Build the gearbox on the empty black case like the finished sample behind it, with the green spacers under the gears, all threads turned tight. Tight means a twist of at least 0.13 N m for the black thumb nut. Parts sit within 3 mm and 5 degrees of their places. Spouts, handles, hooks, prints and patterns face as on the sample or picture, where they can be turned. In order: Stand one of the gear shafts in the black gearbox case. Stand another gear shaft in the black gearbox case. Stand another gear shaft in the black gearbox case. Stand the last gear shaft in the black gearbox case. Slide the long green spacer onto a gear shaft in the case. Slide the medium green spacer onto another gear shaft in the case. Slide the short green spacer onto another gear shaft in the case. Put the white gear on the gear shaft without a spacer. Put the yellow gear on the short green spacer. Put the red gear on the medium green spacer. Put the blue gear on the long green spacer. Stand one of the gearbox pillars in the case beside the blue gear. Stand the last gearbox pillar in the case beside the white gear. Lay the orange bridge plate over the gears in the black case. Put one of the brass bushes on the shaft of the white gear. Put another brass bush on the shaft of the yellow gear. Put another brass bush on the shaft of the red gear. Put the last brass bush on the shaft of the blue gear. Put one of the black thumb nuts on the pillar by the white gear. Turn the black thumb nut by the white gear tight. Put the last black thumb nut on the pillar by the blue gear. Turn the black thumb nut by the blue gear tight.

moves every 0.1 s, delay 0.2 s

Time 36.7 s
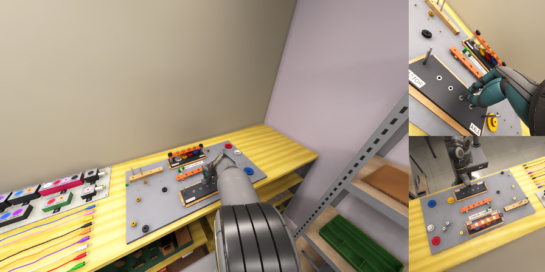C533 R503633359500600500457500590016t512524605i520549607m505555605e513552266

R504480497i499507499m500505500
R508488495
R512494492
R514498491
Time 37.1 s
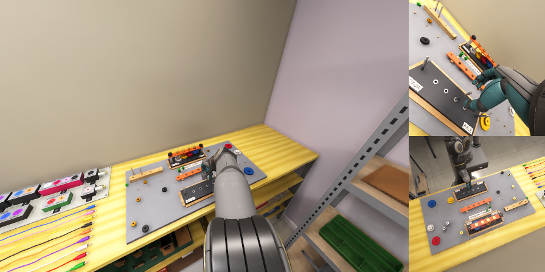C533 R504625358500600500457500590042t512512605i520566606m506566605e509553262

R511499493
hold
hold
hold
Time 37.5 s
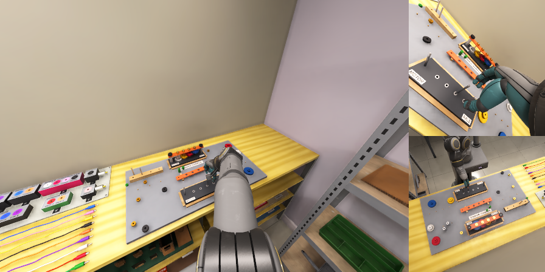C533 R508624356500600500457500590042t512512605i520566606m505567605e508553260

R500504498
R500507497
R500510496
R500510498
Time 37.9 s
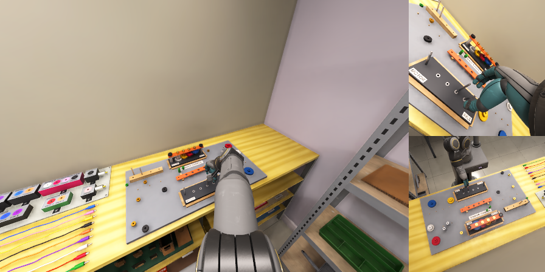C533 R508626355500600500457500590042t512512605i520566606m505567605e508553260

R501512498
R501514497
R501517497
R500519497
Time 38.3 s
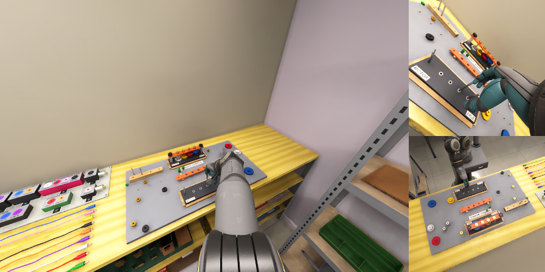C533 R508628354500600501458499591042t512512605i520567605m505567605e509553260

R500516499
hold
hold
hold
